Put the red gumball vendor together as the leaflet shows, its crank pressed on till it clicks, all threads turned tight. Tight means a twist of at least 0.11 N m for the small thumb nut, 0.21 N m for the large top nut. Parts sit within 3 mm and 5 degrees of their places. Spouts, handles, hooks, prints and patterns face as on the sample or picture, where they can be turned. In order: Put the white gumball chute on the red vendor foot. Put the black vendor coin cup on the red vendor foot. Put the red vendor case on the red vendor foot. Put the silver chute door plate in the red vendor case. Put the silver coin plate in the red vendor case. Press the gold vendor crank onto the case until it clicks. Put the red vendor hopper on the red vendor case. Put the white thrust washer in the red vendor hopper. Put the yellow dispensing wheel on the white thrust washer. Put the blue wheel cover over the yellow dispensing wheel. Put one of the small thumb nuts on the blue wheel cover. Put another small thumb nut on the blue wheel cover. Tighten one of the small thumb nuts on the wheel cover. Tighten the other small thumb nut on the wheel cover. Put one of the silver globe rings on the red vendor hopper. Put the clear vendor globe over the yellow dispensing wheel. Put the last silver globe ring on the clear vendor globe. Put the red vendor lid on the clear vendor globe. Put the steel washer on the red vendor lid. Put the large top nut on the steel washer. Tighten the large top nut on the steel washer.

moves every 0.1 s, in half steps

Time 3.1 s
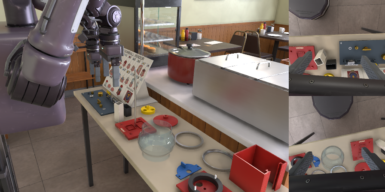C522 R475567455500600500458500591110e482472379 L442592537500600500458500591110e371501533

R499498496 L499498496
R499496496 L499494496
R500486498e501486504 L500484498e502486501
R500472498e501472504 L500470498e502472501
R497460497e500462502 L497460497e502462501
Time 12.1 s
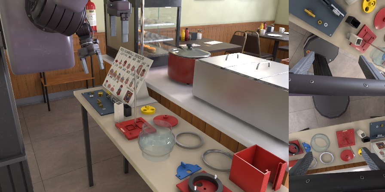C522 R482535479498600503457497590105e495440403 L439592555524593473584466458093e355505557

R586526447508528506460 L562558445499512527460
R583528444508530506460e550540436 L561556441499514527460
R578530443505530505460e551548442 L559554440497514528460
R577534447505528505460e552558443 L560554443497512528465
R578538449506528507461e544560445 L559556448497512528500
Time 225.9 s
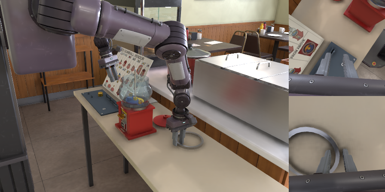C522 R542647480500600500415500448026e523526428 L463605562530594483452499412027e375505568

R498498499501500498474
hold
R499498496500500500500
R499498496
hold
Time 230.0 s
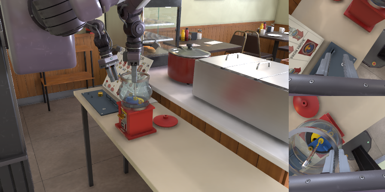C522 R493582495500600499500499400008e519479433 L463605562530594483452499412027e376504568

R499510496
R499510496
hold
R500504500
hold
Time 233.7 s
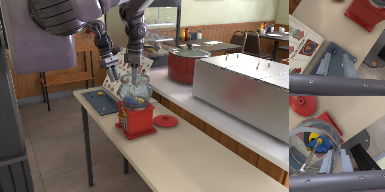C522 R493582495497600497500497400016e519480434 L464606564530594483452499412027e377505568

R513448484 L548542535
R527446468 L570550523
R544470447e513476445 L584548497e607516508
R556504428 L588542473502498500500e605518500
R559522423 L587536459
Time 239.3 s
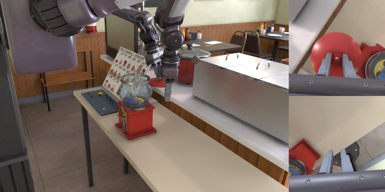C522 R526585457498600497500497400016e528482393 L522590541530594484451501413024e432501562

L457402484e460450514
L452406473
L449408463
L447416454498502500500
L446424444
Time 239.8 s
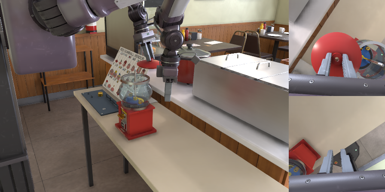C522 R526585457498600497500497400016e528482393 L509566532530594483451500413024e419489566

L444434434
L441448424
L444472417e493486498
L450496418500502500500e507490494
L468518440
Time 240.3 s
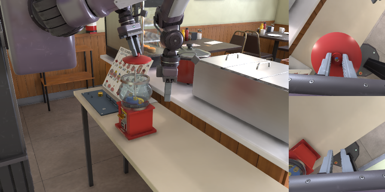C522 R526585457498600497500497400016e528482393 L495558512530594484450501413024e414485566

L484530469
L493522489
hold
hold
hold
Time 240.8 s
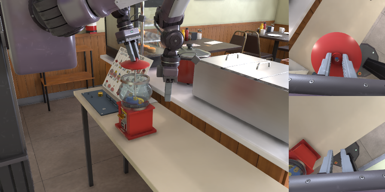C522 R526585457498600497500497400016e528482393 L494562510530594483450500413024e415487567

L497498497
hold
L500504498
L501514498500500502500
L500520498
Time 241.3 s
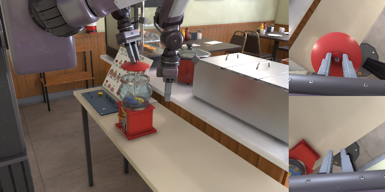C522 R526585457498600497500497400016e528482393 L494565510529594483450500414024e416487566

L500518498
L498510499
hold
hold
hold
L498508499
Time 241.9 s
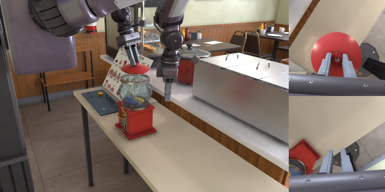C522 R526585457498600497500497400016e528482393 L494567509529594483450500414024e417488566

L498516499
L500512498
L501504498
L498500499
L494500501
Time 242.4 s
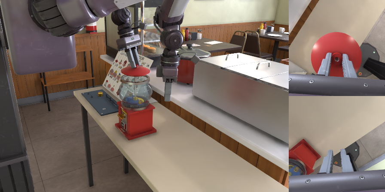C522 R526585457498600497500497400016e528482393 L494569510529594483450500413024e418490567

L496502501
L500500500
L499498496
L497498495
L497500495
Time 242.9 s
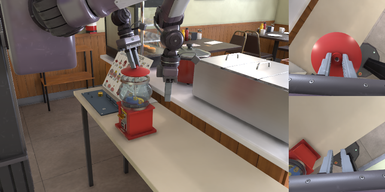C522 R526585457498600497500497400016e528482393 L494570509529594484450500413024e418490567

L498502499
hold
hold
hold
L498512499
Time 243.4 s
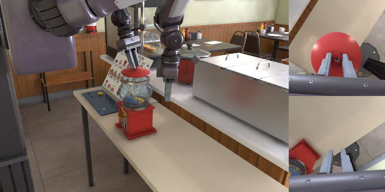C522 R526585457498600497500497400016e528482393 L494571509529594483450500413024e418490567

L498526499
L498524499
L500514498
L498512499
L498512499
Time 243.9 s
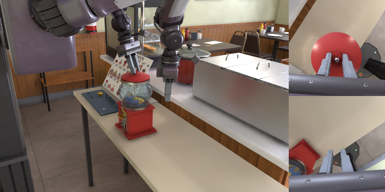C522 R526585457498600497500497400016e528482393 L494577510529594483450500414024e419493567

hold
L498502499
hold
hold
L498504499500500500510
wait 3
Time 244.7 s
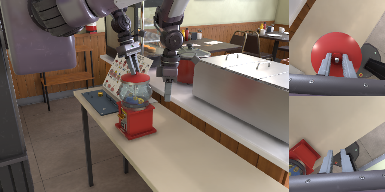C522 R526585457498600497500497400016e528482393 L494577510529594483450500413028e419494567

hold
hold
hold
hold
L494482500e498486499
L489460505
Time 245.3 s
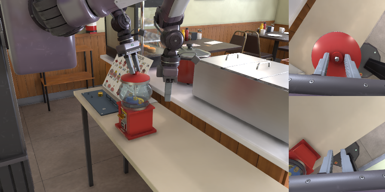C522 R526585457498600497500497400016e528482393 L494575510529594483450500414034e418493567

L476446519499494504500
L459450533500490508494
L444490549501488510500
L437536561501486510500
L440564563501484510500
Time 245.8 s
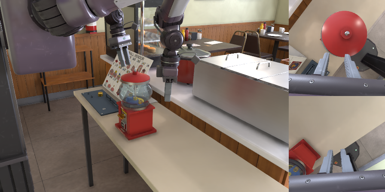C522 R526585457498600497500497400016e528482393 L481573522523596486459497409031e404492569

L445572559502484510500
L448576555503484512500e464524505
L451578550503486512500
L452580547504486509500
L452582547504484509500
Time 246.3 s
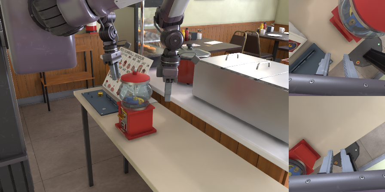C522 R526585457498600497500497400016e528482393 L467595537515598491474495404028e394500571

L454582547502484510500
L456584544502484510500
L457586542504484509500
L459588541504484509500e513520501
L461588541504484507500e510528499
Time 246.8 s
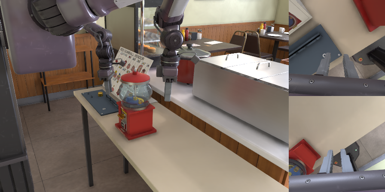C522 R526585457498600497500497400016e528482393 L456620550507600495489496401028e392507571

L460586539504486507500e512540497
L462586537504486509500
L465582534506486507500
L473564525505488505500
L482542517503492503500
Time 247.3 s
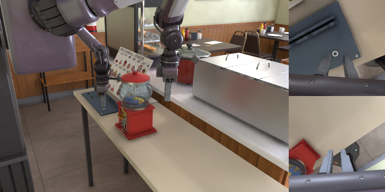C522 R526585458498600497500497400016e528482393 L447641560500600500502500400028e396516570

L491520506
L496504499
L500498498
L500498498
hold
hold
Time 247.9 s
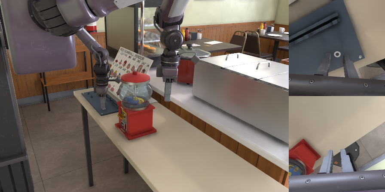C522 R526585457498600497500497400016e528482393 L446643560500600500503500400028e396518570

L499508496
L501518496500498500500
L499518496
L500512498
L500506498
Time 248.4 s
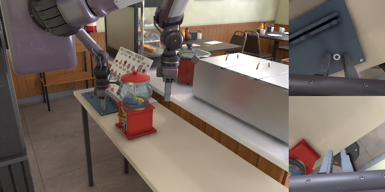C522 R526585457498600497500497400016e528482393 L446646560500600500504500400028e398519569

hold
L500504498500500500472
hold
hold
hold
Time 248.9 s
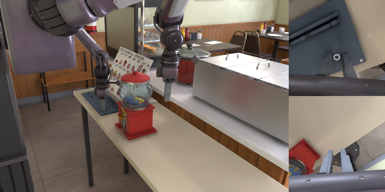C522 R526585457498600497500497400016e528482393 L446646560500600500504500400016e398520569

hold
hold
hold
hold
L498482499
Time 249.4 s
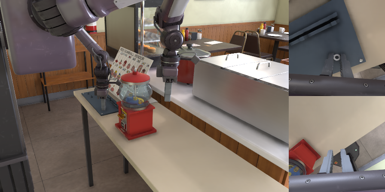C522 R526585457498600497500497400016e528482393 L446646560500600500503500400014e399520569

L501456496
L512428482
L521414470
L531410461500502502500e507470504
L536414456e524470504
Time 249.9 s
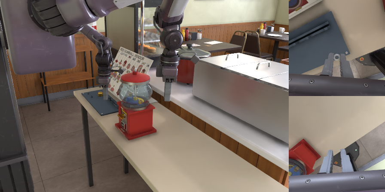C522 R526585457498600497500497400016e528482393 L452625553500600500503500400014e394512570

L542416454
L541418452
L541420450500502500500
L541420450
L541420450
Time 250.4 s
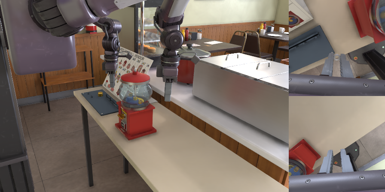C522 R526585457498600497500497400016e528482393 L464603540500600500502500400014e402506571

Re501500504 L542422448e556466494
L544422447e565446488
L545422449e569426478
L542424448500502500500e563416472
L542424448e558414462
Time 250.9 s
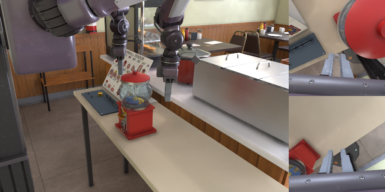C522 R526585457498600497500497400016e528482393 L477582526500600501501501400014e418489566

L544424447e554432461
L546426445e551442458
L548436444498502500500e552444452
L546450447
L532484463
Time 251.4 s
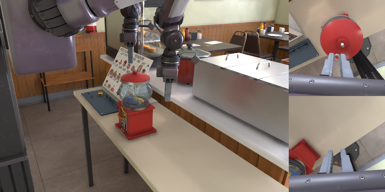C522 R526585457498600497500497400016e528482393 L490565512500600500500500400014e432472554

L514518482
L501520496
L496506501
hold
L496500499
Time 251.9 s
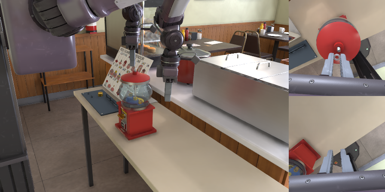C522 R526585457498600497500497400016e528482393 L491568511500600500500500400014e435474553

hold
hold
hold
L496500501
hold
hold
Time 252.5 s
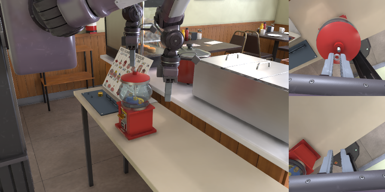C522 R526585457498600497500497400016e528482393 L490568511500600500500500400014e435474553

hold
L509498496
L521500493
L515504494
L503506497
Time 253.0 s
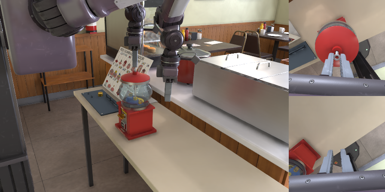C522 R526585457498600497500497400016e528482393 L494569510499600500500500400014e438474552

L498508500
L496508501
L496508499
L498508499
hold
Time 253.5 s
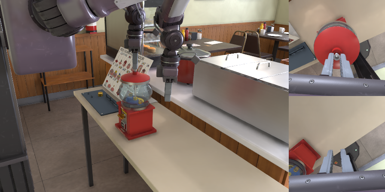C522 R526585457498600497500497400016e528482393 L494571510500600500500500400014e438476552

hold
hold
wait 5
L496504501
L496512499
L498516499
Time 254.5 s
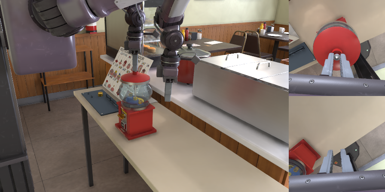C522 R526585457498600497500497400016e528482393 L493574510500600500500500400014e439477552

L498512500
hold
hold
L498500499502500500510
L498500499500500500505
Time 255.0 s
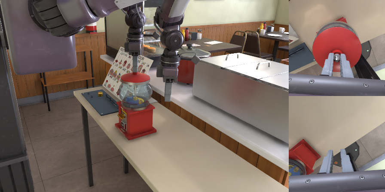C522 R526585457498600497500497400016e528482393 L494575510500600501500501400014e439477552

hold
hold
hold
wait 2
L497500497
L498498492
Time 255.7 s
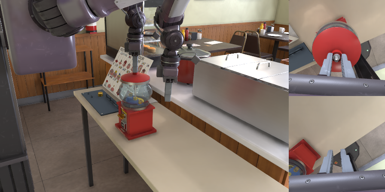C522 R526585457498600497500497400016e528482393 L494575510500600500500500400019e439477552

hold
hold
L497498505
L497498511
hold
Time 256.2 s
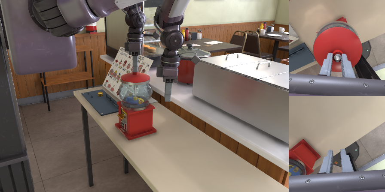C522 R526585457498600497500497400016e528482393 L494574511500600500500500400019e439477552

hold
L498498499
L499494494
hold
hold
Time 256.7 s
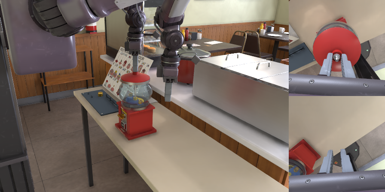C522 R526585457498600497500497400016e528482393 L494574510500600500500500400019e439477552

hold
L496480499
L495462503500498500527
L481462523500488500500e471480509
L467476548500476500500
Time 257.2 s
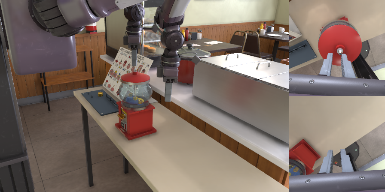C522 R526585457498600497500497400016e528482393 L491567513500600500507500400019e435474553

L457506565500468500500
L451534574500466500500
L450550577500466500500
L451554574502466500500
L452554570502466500500e447532528
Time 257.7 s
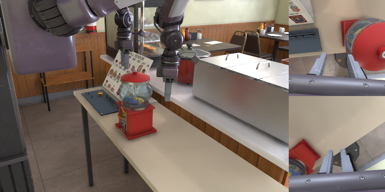C522 R526585457498600497500497400016e528482393 L479578534500600500538500408046e419481564

L452554570500468500500e450530521
L454554570500468500500
L454556570502466500500
L454556570502466500500
L454556572500466500500e450552513
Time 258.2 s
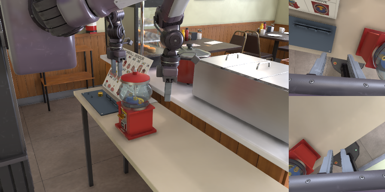C522 R526585457498600497500497400016e528482393 L466594554500600500566500425046e403490569

L454556570500466500500e445558510
L452556570502466500500e452546504
L455554567502466500500e459540502
L457554567500468500500
L453558568500468500500
